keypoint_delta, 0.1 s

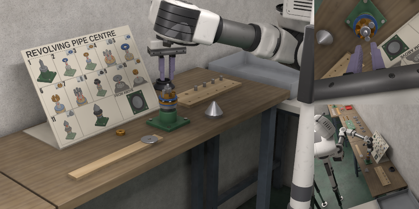R 21 514 1537, -1 100 1, -97 -1 -24, 18. Base. Camera 1524, -1 37 93, 100 2 0

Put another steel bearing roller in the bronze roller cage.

R518494544503499493501499505 B500500500
